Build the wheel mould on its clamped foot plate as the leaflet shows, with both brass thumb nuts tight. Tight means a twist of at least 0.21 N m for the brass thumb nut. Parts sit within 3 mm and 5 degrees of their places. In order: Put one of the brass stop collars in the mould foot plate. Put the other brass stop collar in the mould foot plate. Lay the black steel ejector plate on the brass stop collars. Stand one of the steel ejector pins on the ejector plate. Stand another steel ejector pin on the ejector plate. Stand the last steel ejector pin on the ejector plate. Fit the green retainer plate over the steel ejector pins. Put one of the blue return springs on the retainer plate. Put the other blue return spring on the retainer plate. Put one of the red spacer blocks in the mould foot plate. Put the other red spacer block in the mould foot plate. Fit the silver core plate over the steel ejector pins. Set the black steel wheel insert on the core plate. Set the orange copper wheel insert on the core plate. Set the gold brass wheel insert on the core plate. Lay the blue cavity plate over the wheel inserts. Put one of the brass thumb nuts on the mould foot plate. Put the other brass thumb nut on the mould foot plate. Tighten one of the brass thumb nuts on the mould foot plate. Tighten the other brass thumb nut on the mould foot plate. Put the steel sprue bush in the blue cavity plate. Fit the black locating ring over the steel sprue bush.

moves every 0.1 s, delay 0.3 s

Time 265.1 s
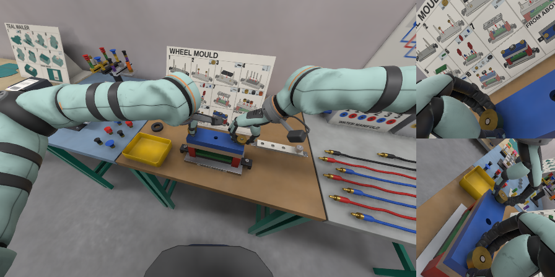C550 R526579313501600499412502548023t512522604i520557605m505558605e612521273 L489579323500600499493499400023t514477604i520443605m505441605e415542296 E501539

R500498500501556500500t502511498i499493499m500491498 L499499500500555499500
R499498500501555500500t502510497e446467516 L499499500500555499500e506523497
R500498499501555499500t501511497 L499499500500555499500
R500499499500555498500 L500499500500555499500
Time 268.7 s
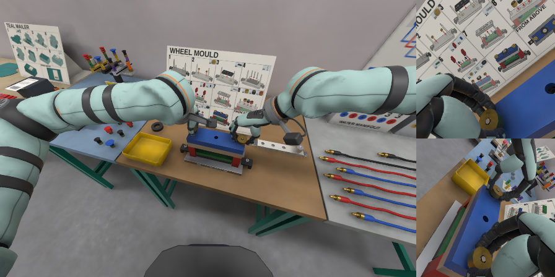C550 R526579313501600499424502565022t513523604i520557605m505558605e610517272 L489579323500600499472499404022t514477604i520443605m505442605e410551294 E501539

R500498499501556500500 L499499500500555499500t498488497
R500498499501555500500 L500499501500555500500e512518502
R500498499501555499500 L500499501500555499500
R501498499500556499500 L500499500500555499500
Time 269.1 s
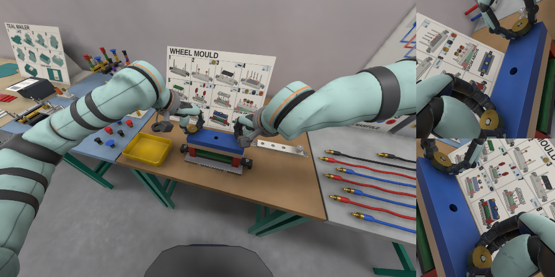C550 R526580313500600498486502599022t513523604i520557605m505558605e601509276 L489579323499600500416499446022t515478604i520444605m505443605e405563290 E501539

R501497499500555499500t500509498i499493499m500494498 L501499500500554500500t497489497m500506498e531493515
R501497499501540499500t500504499i499497499m500497499e452483494 L502499500500540500500t499495499i500502500m500503499
R501498498501519499500t499500500i500501500m500501500 L502499500500520499500t500501500i500500499m500501500
Rt500499500m500501500e488496497 Lt500501500i500499500m500499500
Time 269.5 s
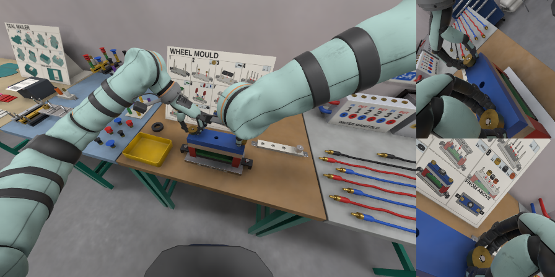C550 R526580313499600499571502570022t514523604i521557605m506558605e569494280 L488580323500600500407500536022t515478604i520443605m505443605e416565294 E501539

R501498498500500500500t500498500i500502500m500502500 L502499499500500500500t499502500i500498500m500498500
R501498499500483500500t500498500i500502500m500502500 L501499499500483500500t499502500i500498500m500497500
R501498499500461500500t500497500i500503500m500503500 L501499499500461500500t499503500i500497500m500497500
R501499498500449501500 L501498499500449500500e473509487
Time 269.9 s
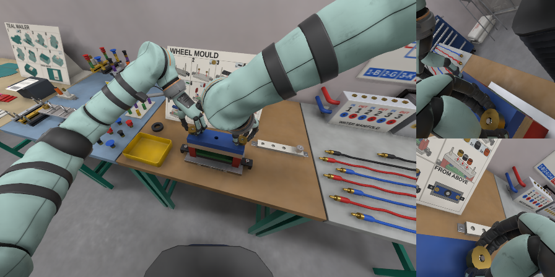C550 R526579313500600499582501557025t514521604i521558605m506559605e562491278 L488579323501600500414501551025t516480604i520442605m505442605e418564296 E501539

R501499498501446501500 L501498499500446500500t499502500i500498500m500498500
R501499499501445501500t500498500 L501498499500446499500t498502500i500498500e480495491
R501498500500446501500t499498500i499501500 L501498498501446499500t498501500
R501498500500446501500 L501498498500446499500e497480502
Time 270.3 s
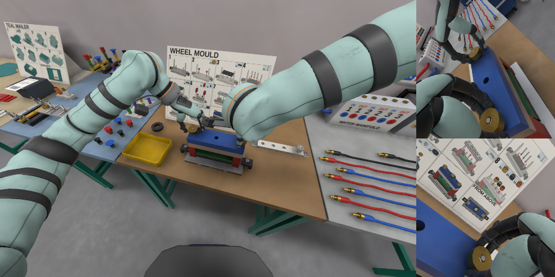C550 R526579313500600499536501593031t514519604i521561605m506562605e577494278 L488579323499600500400499493031t515482604i520439605m505439605e411566292 E501539

R502499499500445501500 L501498499500447499500
R502499499500447501500 L500498499500448500500
R500498500500449502500e520526496 L500498499500449500500
R500498501500449502500t500504500i500495500m500495500 L500498499500449500500t500495500i500504500m501505500
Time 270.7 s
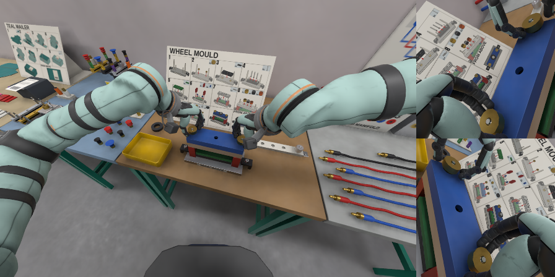C550 R526579313502600498455502589033t513517604i520562605m506563605e602509275 L488580323500600500437500422033t513484604i520438605m505438605e404560290 E501539

R500498501500448502500 L500498499500448500500
R499498500500458502500t500504500i500495500m500495500 L500497499501458500500m500505500
R499498499500477502500t500501501i500499500m500499500 L500497499500477500500t500497500i500503500m500499500
R499498498500504501500t500503500i500498500m500498499 L500497498499504500500t500496499i499500500m500502499e498509501
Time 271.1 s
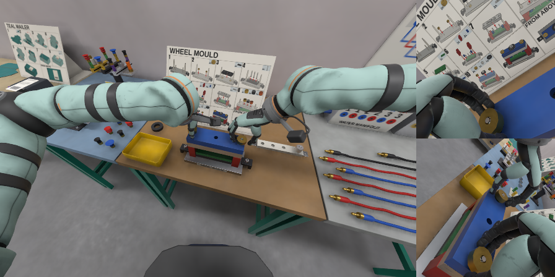C550 R526579313502600500402502521028t513519604i520559605m506560606e611523274 L488580323500600500521500402028t513481604i520440605m506441605e418536297 E501539

R498499498500533499500t500508498i499496499m499496498 L499498498499532501500t500491498i500502500m500505498e474543499
R498498498500548499500t501512496i499493498m499493497 L498499498500548500500t500488497i499504499m500508497
R499498498500551500500t501510497 L497499499501551500500t500490497
R500498499500551500500t501511497i499493498m500492498 L498499499501551500500t500489497i499505499m499509497
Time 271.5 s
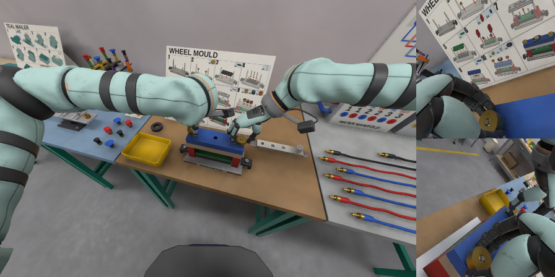C550 R526579313501600500401501515025t513521605i520559606m506559605e610525275 L489579323500600500527500404025t513479604i520442605m505441605e421532297 E501539

R500498499500553500500 L499499500500553500500t499489497
R499498499501555500500 L499499500500554500500t498489497
R499497499501555500500 L499499500500554499500i500504499m500507498e498530492
R500498499501555500500 L499499501500555499500
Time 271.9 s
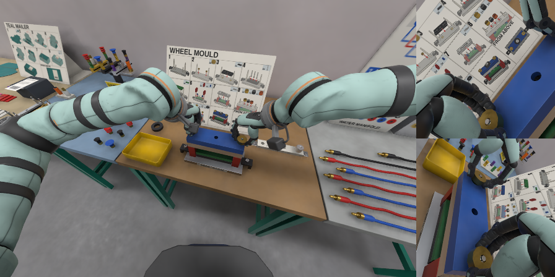C550 R526579313501600498440502580022t513523604i520557605m505558605e608514272 L489579323499600500451499413022t515477604i519443605m505442605e408554293 E501539

R500498499501555499500 L499499501500555499500
R501498499500555498500 L500499500500555499500t496488497e524505511
R501498499500556499500 L501499500500555500500
R501497498501548499500t500507499i500496500m500495499 L502498500500547500500t497493499i500503500m500504499
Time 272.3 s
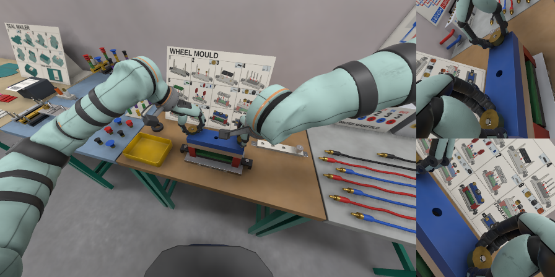C550 R526580313499600499529501596022t513523604i520557605m505558605e584499279 L488580323499600500401500487022t516478604i520443605m505443605e408566291 E501539

R501497498501527499500t500501500i500499500m500499500 L502498500500527500500t500499500i500501500m500501500
R501498498500510499500t500499500i500501500m500501500e485496498 L502499500500510500500t501501500i500499500m500499500
R501498498500502500500t500499500i499502500m500502500 L502499499t500502500i500498500m500499500
R501498498500499500500t500498500i499502500m500502500 L502499499500499500500t499502500i500498500m500498500
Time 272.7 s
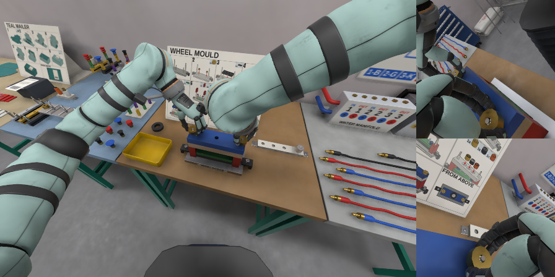C550 R526579313499600500580501560023t513523604i520557605m506558605e566492278 L488579323500600500412500548023t515478604i520443605m505442605e417564295 E501539

R501499499t499498500i500502500m500503500 Lt499502500i500497500m500497500
Rt499497500i500502500 L501498499t499502500
hold
Rt500498500
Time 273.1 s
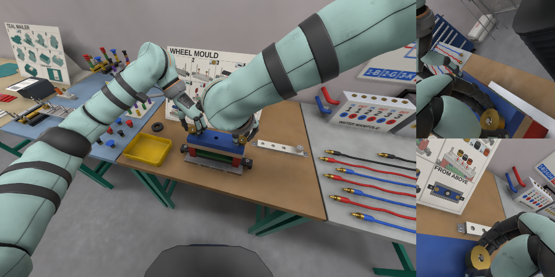C550 R526579313500600500582500558027t514521604i520560605m506560606e562490278 L488580323500600500414500550027t516481604i520441605m505440605e418563296 E501539

R500498499500491500500t500498500 L500498499500492500500
R500498499500470500500i500501500 L500499499500470500500e485511492
R501499499500453501500 L501499498500453500500t499501500
R501499498500447501500 L501498498500447500500t498501500i500499500m500499500
R501498498501446501500 L501498499500446500500t498502500e478498489
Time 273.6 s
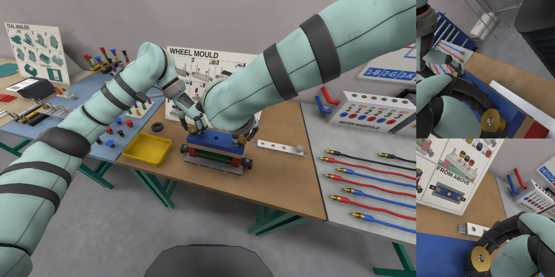C550 R526579313500600499578500562032t513518604i520562605m506562606e563491278 L488580323500600500411500546031t516482604i520439605m505438605e417564295 E501539

R501498499501445501500 L501498499501446499500
R502499499500445501500 L501498499501447499500t499501500i500499500
R501499499500446501500 L500498499500447499500e503476507
R501499500500447501500 L500498499500447499500
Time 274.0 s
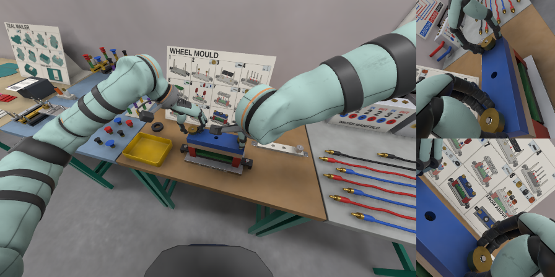C550 R526579313500600499514501599033t513517604i520562605m506562606e588500278 L488580324499600500404499471032t514483604i520438605m505438605e406565290 E501539

R501499500500448501500 L501498499500448499500t499500500
R500498501500449502500t500503501i500496500m500496500e515527501 L500498499500449500500t499496500i500503500m500503500
R500498501500448502500t500505501i500495500m500494500 L500498498500448500500t499495500i500504500m500505500
R500498500500452502500t500505500i500494500 L500497499500452501500t500495500i500504500m500505500
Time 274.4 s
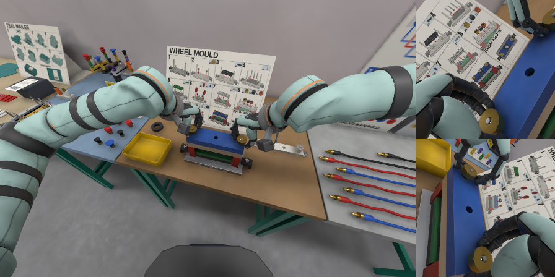C550 R526579312502600499429502571033t513517604i520563605m506562606e609515272 L488580323500600500465500406034t513484604i520438605m505437605e409550294 E501539

R499498499500469502500t500503499i500499499m500498499 L500497500500469501500t500496500i500504500m500504500
R498498498500492501500t500506498i500497499m500497498 L499497499500492501500t501497499i500501500m500501499
R498499498500522499500t500510497i499495498m500495497 L499498497499522500500t501491498i499502500m500503499e483531500
R499499498500544499500t500512497i499494499m500494498 L499499497499544500500t501487497i499504499m500505498
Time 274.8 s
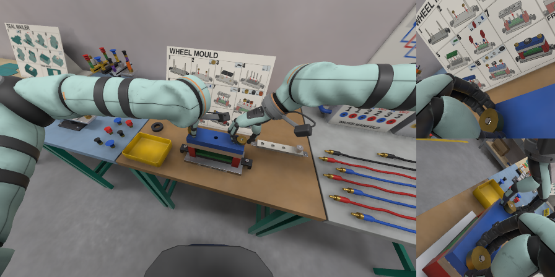C550 R526579313501600500401501512026t513520605i520559606m506559606e611524275 L488580323500600500530500405027t512480605i520441605m505441605e420533297 E501539

R498498498500551500500t501511497i499493499m499493498 L497499498500551500500m500507498
R499498498500551501500i499494499 L498499500501551500500t500489497i499506498m500509497
R500498499500552501500t503512497m499493498 L499499500501552500500t498489497
R499498499500554500500 L499499500500554500500e484539486
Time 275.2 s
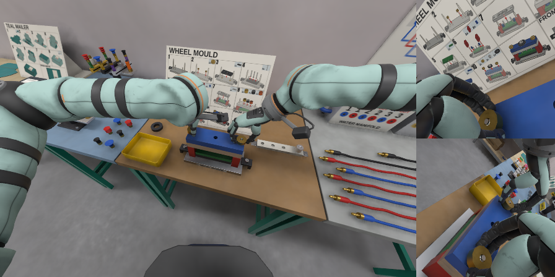C550 R526579313502600500406502535023t512523604i520558605m506558605e611520273 L489579323500600499506499400023t514477604i520443605m505441605e415541296 E501539

R499498499500555500500i499494499 L499499500500555499500i500505499
R499498499501555500500 L499499501500555499500
R500498499501555499500e437465512 L499499501500555499500e514516503
R500498499500555498500 L500499501500555499500
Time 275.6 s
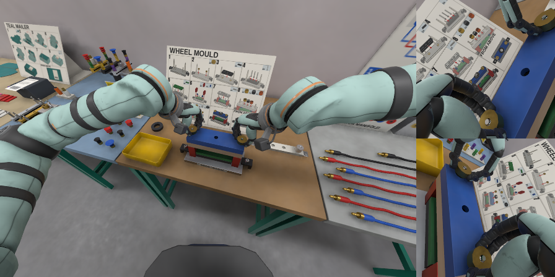C550 R526579313500600498460502592022t513523604i520557605m505558605e604510274 L489579323499600500433499426022t514478604i519444604m505443605e405560291 E501539

R500498499500556498500 L500499500500555500500
R501498499501553499500t500509498m500494498 L501499500500552500500t497490497i499503499m500505498e531492516
R501498499501536499500t500503499i500498499m500498499 L502499500500536499500t499496499i500501499m500502499
R501498499500516499500t500499500i500501500m500501500 L502498500500516499500t500501500i500499500m499500500
